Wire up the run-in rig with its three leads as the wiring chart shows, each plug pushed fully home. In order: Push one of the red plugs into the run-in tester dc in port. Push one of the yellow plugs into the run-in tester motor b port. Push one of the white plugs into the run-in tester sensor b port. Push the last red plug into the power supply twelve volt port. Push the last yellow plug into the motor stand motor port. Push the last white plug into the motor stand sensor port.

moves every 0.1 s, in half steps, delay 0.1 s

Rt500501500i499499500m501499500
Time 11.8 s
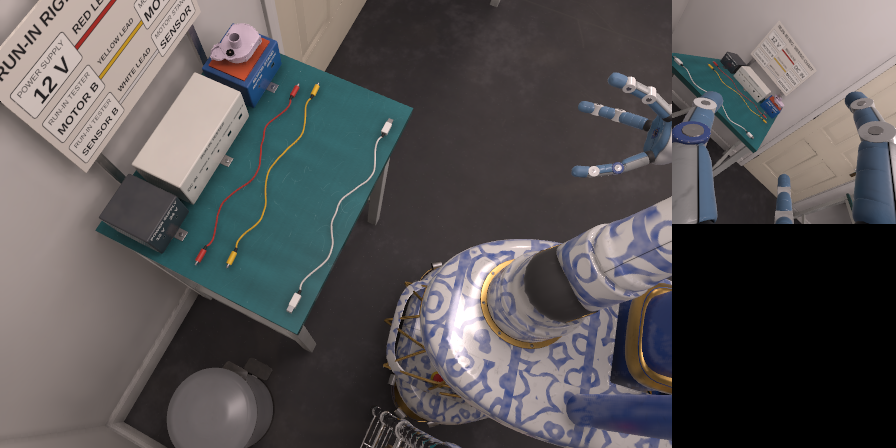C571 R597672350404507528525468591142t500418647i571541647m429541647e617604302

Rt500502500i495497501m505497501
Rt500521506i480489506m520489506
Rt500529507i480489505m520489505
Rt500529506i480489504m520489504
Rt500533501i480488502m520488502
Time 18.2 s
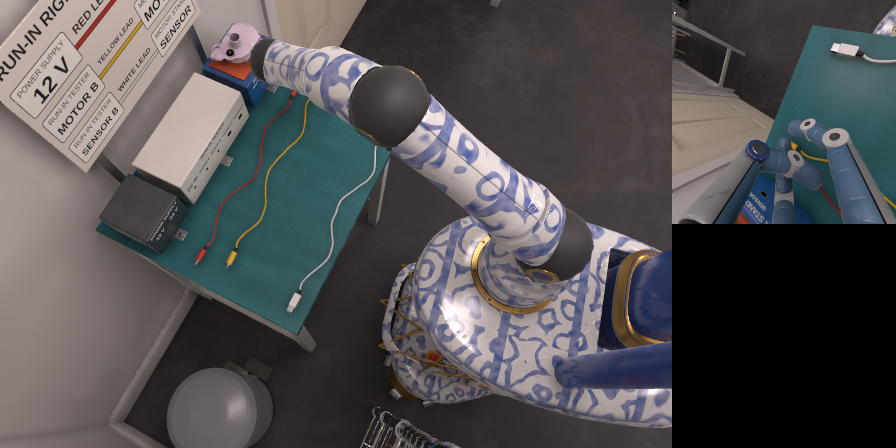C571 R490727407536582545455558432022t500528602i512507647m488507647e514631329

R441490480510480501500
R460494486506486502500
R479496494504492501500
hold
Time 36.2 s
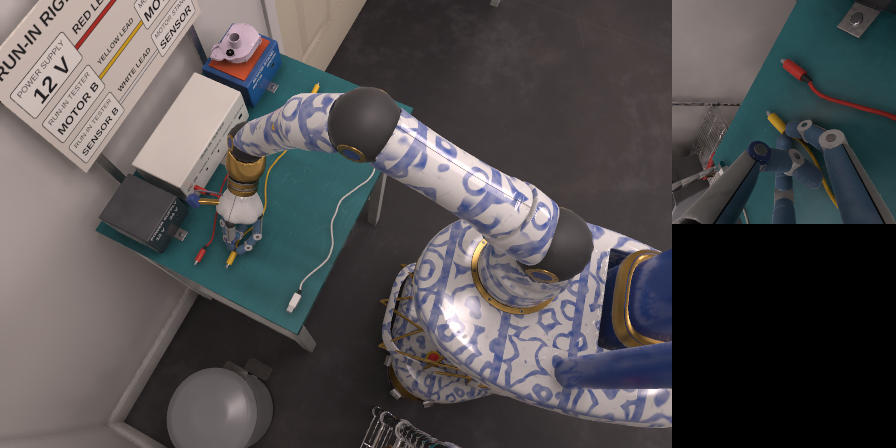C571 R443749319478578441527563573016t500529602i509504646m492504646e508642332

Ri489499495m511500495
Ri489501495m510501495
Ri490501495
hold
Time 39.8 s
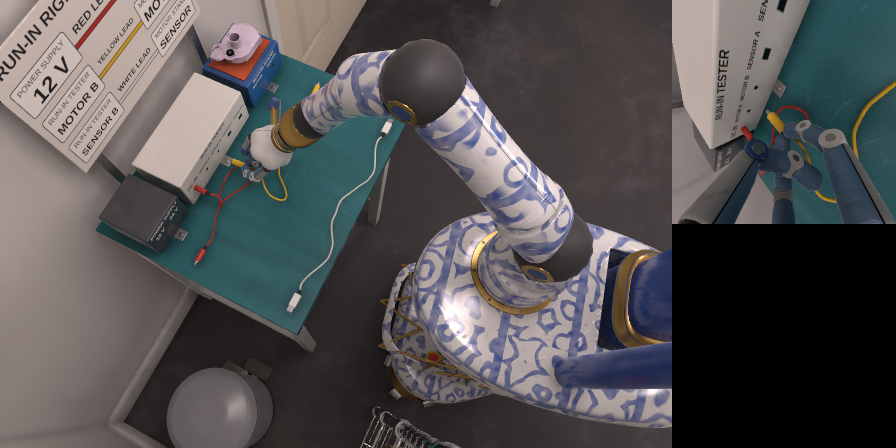C571 R448739363438578502570556455014t500528601i508503645m492503645e524622334

R500506508
hold
hold
hold
R498498501
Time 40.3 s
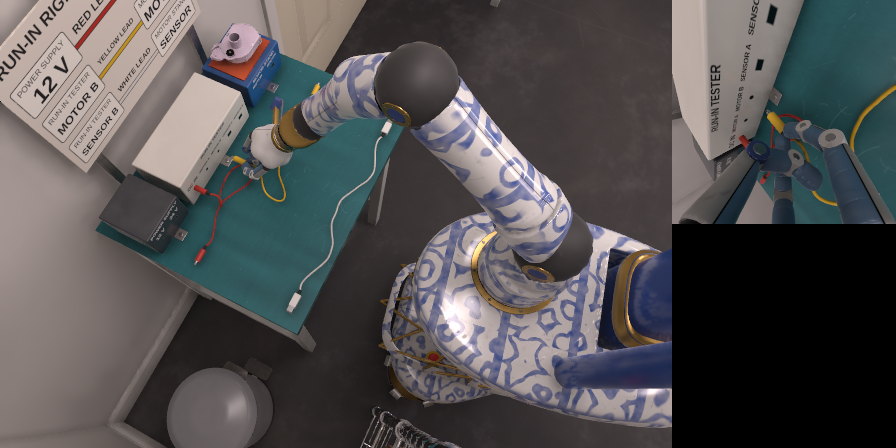C571 R448740364438578504568556453014t500528601i508503645m492503645e522624334

R493500504501498502500
R485502508503496505500
R480502511504496507500
R480502511504496507500
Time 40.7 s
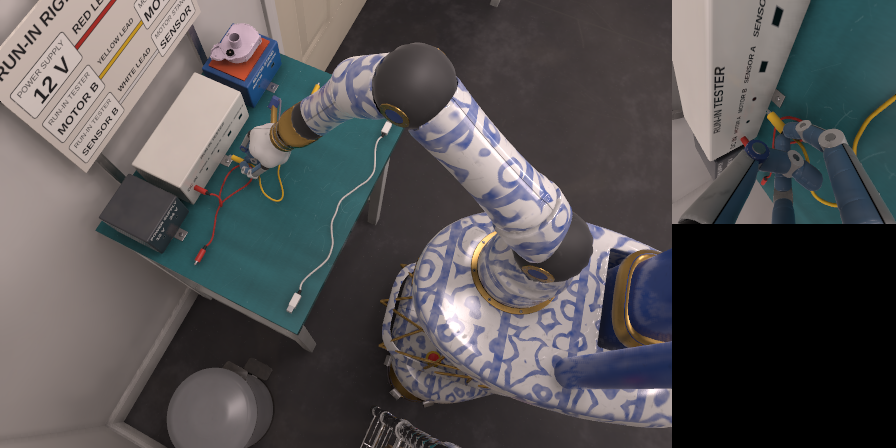C571 R446740365437577504567558454014t500528601i508503645m492503645e521625334

R481500509502498507500
R485500508501498504500
R490500505
R490498505
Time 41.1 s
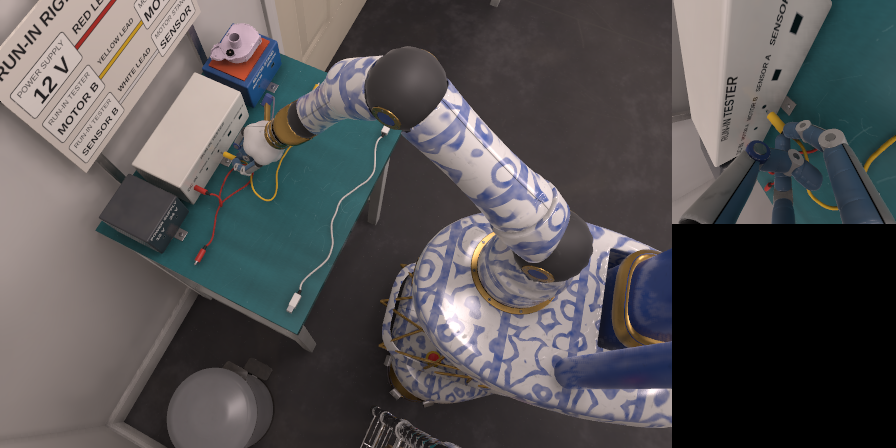C571 R442741367433574504566562457014t500528601i508503645m492503645e520628335

R493498504
R495500503
R495500503
hold
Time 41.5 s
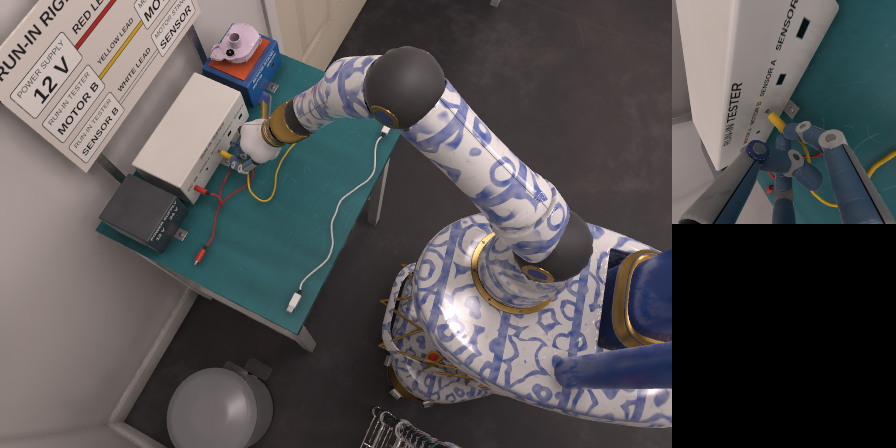C571 R440741368433574504566562457013t500528601i507504644m493503644e519628336

hold
hold
hold
R498496501
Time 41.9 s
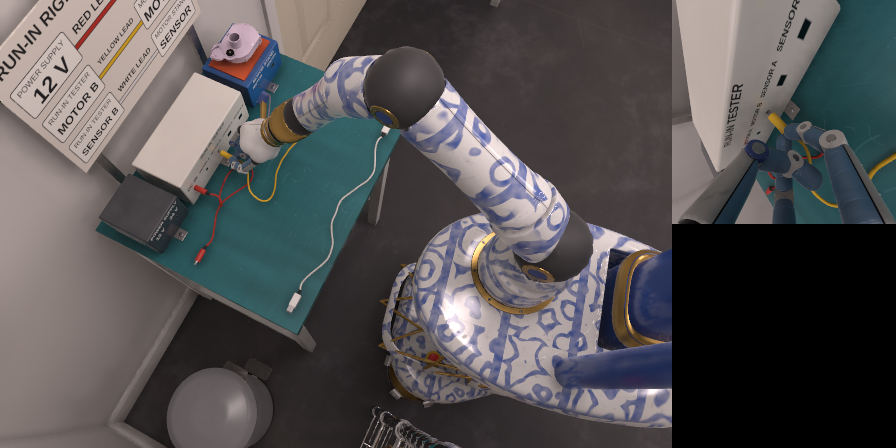C571 R440741368433574504566562457014t500528601i507505645m493504645e519628336

R495494503
R490494505
R487494509
R484494510
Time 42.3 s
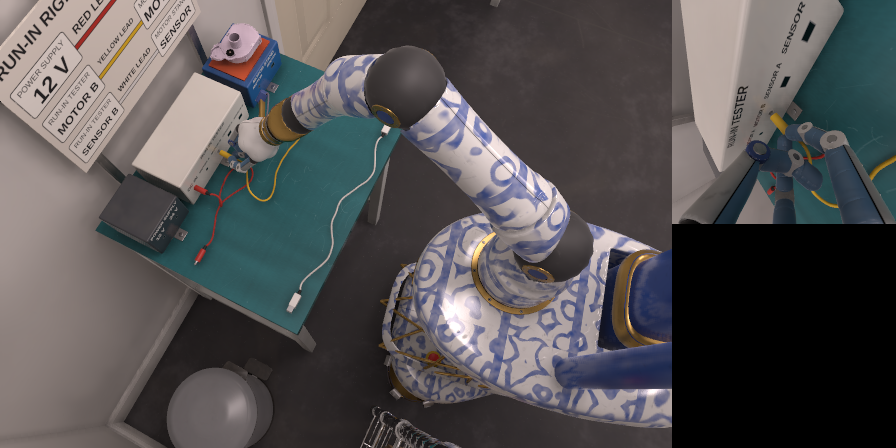C571 R439740369433574504566562457016t500528601i507507645m492506645e519628336

R484494510i492494495
R482494511i492492495m511495494
R482496511t500501501m511493493
R482498511t500501502m512490493
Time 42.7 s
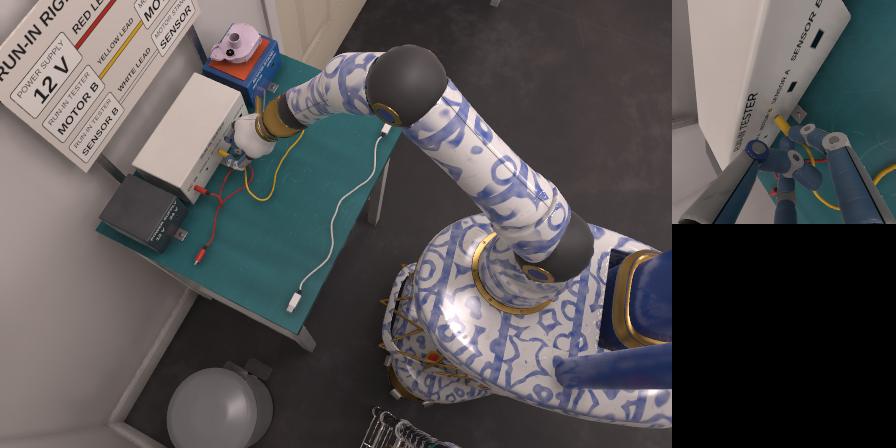C571 R438738370434575504566561457020t500528601i507510645m491510646e520629337

R485500508
R486498506501502502500
R486500504
R489502503
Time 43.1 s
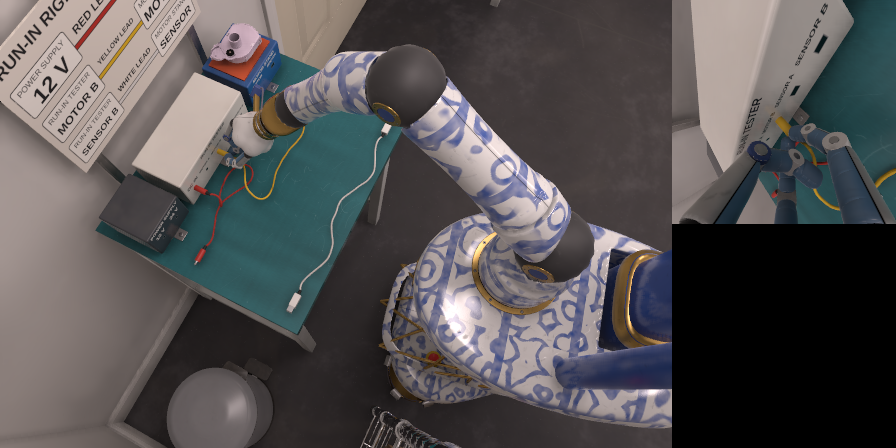C571 R437738371434575504566561457021t500529603i507511646m491511647e519629337

R494504500
R499506498
R503506497
R504506495
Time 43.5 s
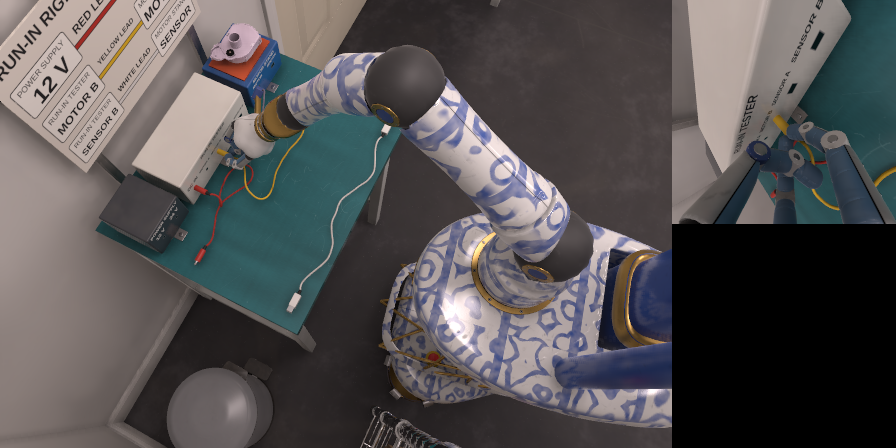C571 R438739370433575504566561457017t500529603i508507645m492507646e519629337

R504504495i490496495m511495494
Ri490498495
Rm510499495
R500500500
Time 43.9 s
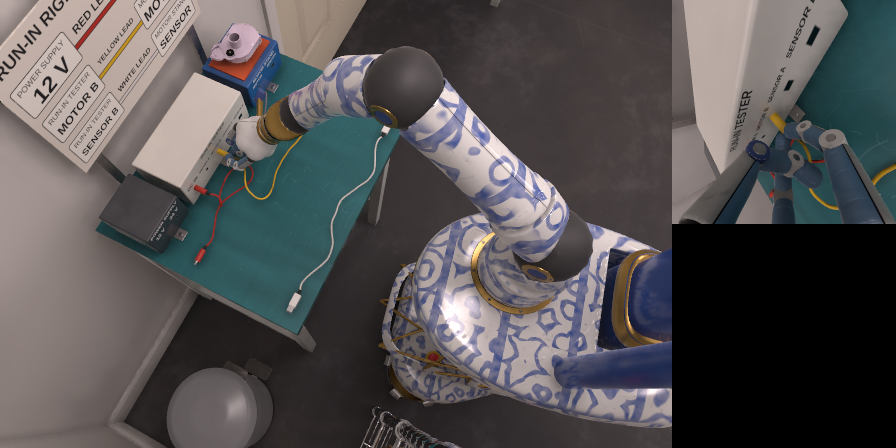C571 R438740369433574505566562457014t500529603i508504645m493503645e519629336

Rt500499498
Ri506503500m494504500
Ri508505499m492505499
hold
Ri505503501m495503501
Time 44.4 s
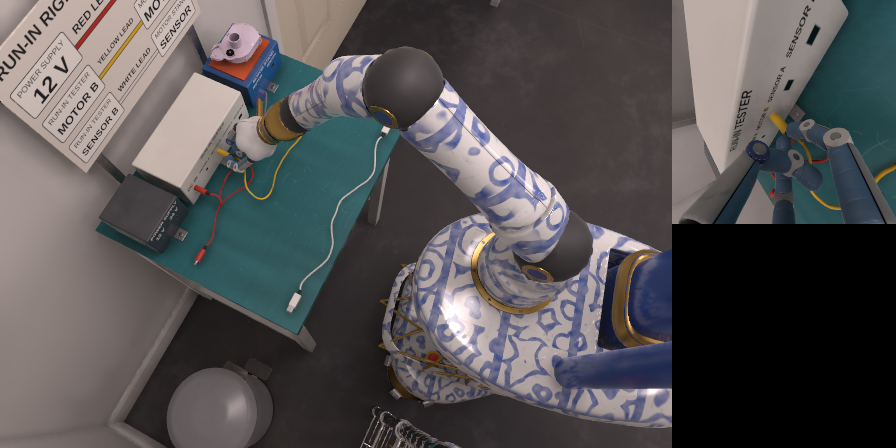C571 R438740369433574505565562457021t500528601i512507644m488506644e519629336

Rt500500501i500500502m500500502
Ri497499502m502499502
Rt500501501
Ri497499501
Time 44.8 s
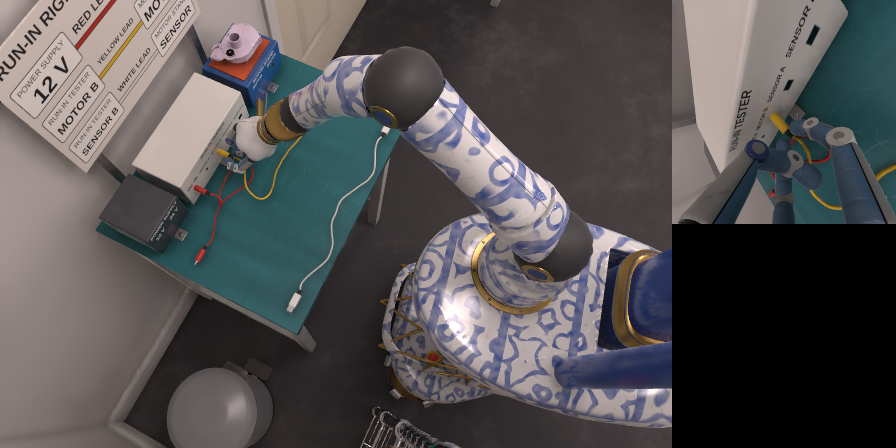C571 R438740369433574505565562457023t500528602i514508646m486507646e519629336

Rt500500501
Rm501500500
hold
hold
hold
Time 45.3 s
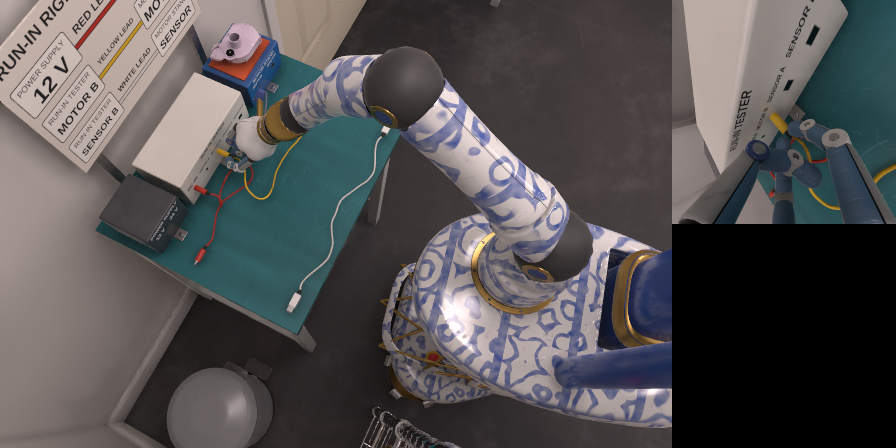C571 R438740369433574505565562457021t500528603i512507647m488507646e519629336

R502492499t500500499
R507484498500498500500
R517472493500494500500
R526466485502490501500
R537464476504484501500t500500501
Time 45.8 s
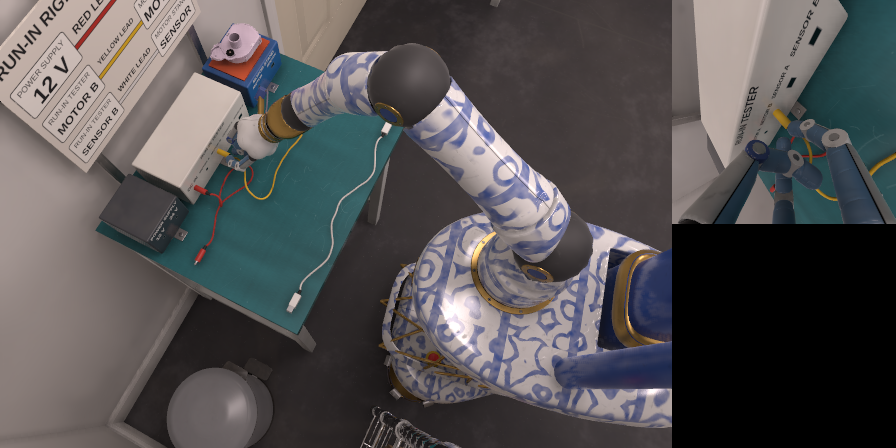C571 R440736368433574503566562458021t500528602i512507647m488506646e521626336

R543468467504476501500
R544478459504470501500
R540488451504466499500t500500498
R536496444506464500500
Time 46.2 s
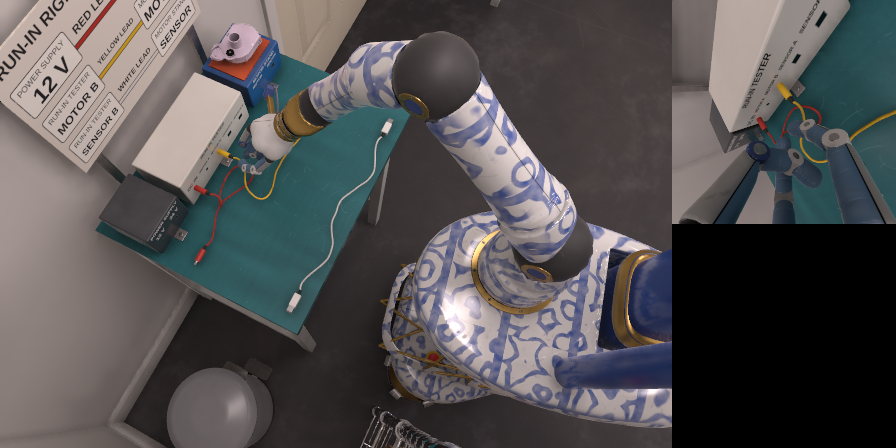C571 R449730362432573495571564471021t500528603i512507647m488506646e528619333

R533500441506462502500
R531500440506462502500
R531500440506462502500t500500501
R531500440506462502500
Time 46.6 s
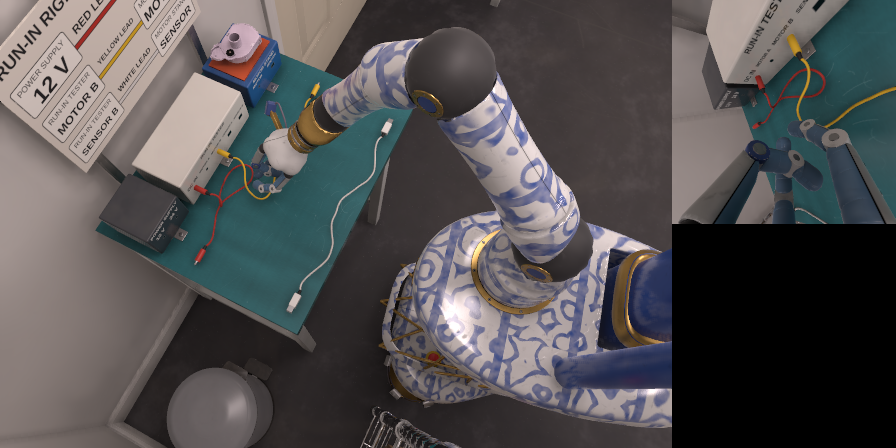C571 R456729349434573482575566494021t500528601i512507647m488506646e531615332

R530502442506462502500t500500502
R530500442506462502500
R531500440504462501500
R531500440504464499500
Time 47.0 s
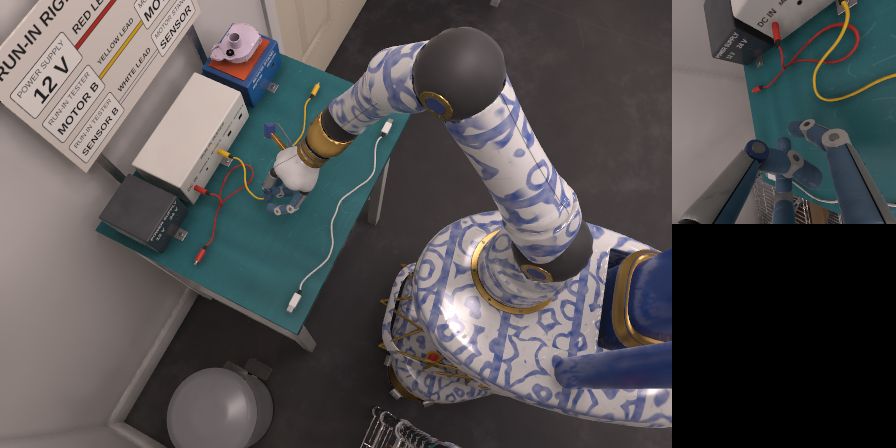C571 R463729336440573468572567518021t500528602i512507647m488506646e532613330

R528500442506464502500t500500498
R528500442506464502500
R530502442506462502500
R530508442506462502500
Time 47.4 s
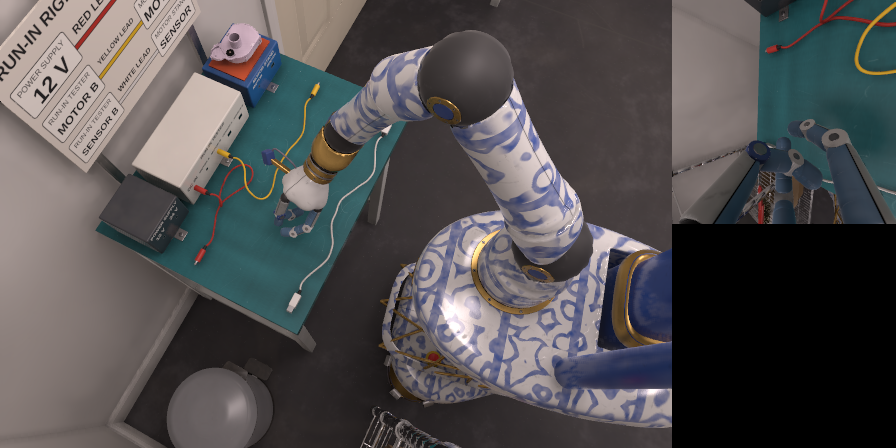C571 R470729323449574457564566539021t500528601i512507647m488506646e533612327

R527514445506464502500
R524526449506464500500t500500501
R523536453506466500500t500500502
R520538460506470502500
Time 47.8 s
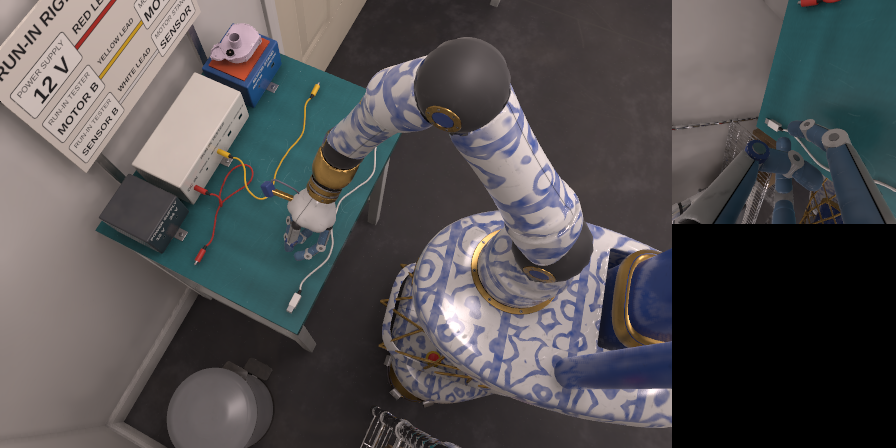C571 R476733311461576448549565558021t500528601i512507647m488506646e531612325

R517536465504474501500
R512528474502480501500
R508520486502488501500t500500498
R504508495502494501500
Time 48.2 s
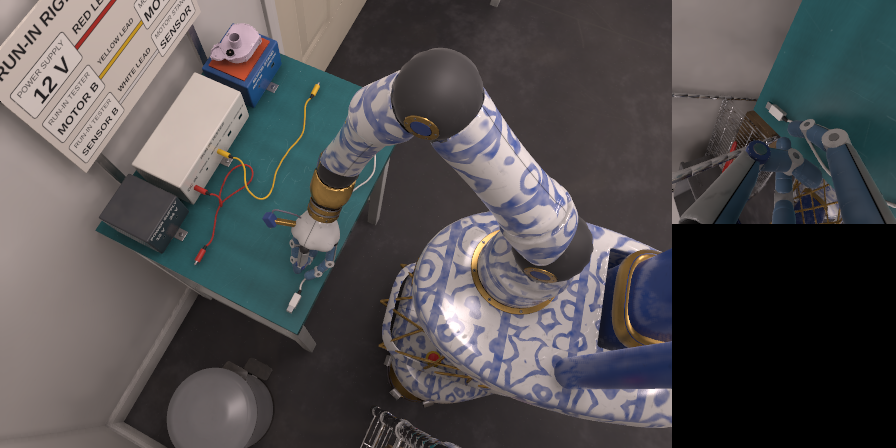C571 R480740303471577444536563568021t500528603i512507647m488506646e526617326

R501502498
R500500500
hold
R500500500t500500501
R499502496
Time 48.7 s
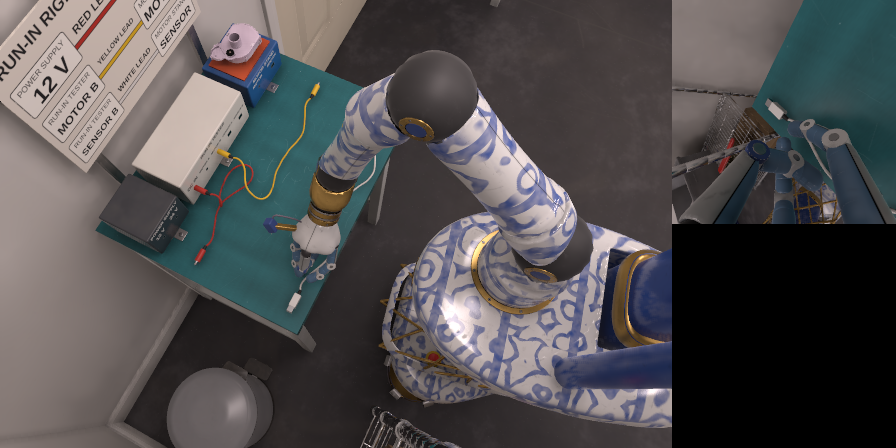C571 R480741302472578444534563570021t500528601i512507647m488506646e525617326

R496506493t500500501
R494510486t500500501
R491514481
R492518479t500500499
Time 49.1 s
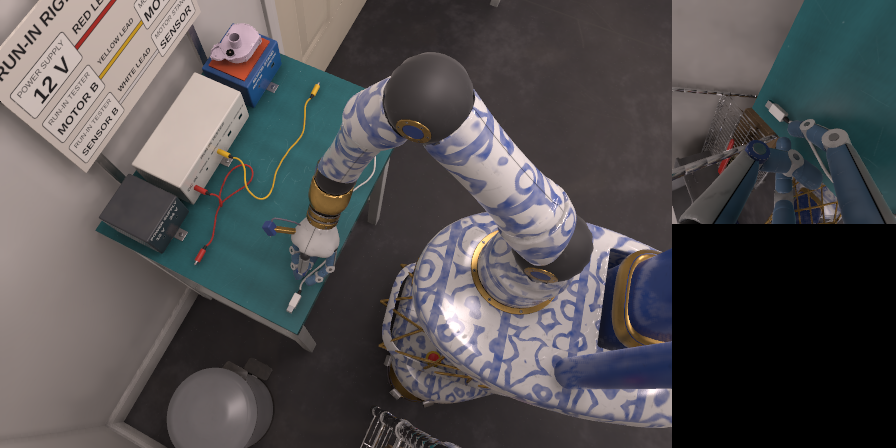C571 R480743301472578444534563570021t500528602i512507647m488506646e524618326

R491520481t500500498
R494518486
R497516491
R499514496t500500501
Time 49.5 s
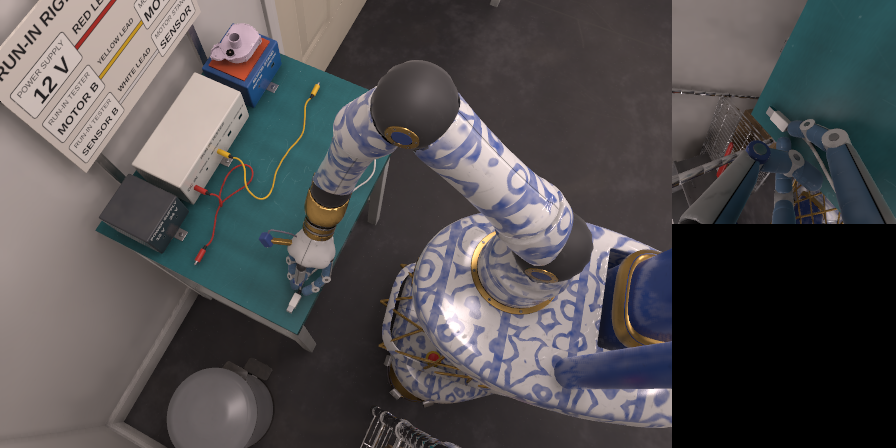C571 R478747297473578444534563570021t500528601i512507647m488506646e521621326

R499510498
R500506500t500500502
R500504500i501500500
Ri501501501m500501501
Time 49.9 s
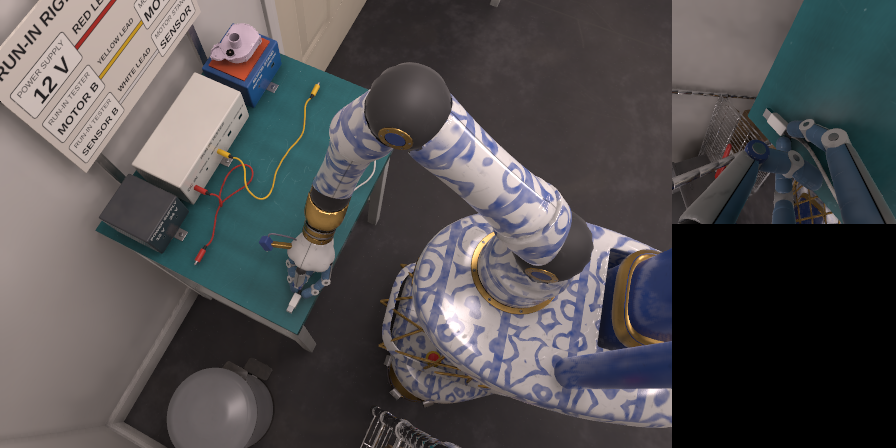C571 R478749296472578444534563570020t500528602i511506646m488506646e519623326

Ri502503501m500503501
Rt500500498i502504502m500504502
Ri503505502m500505502
Ri492498498m509498498
R500504500i483492489m517492489
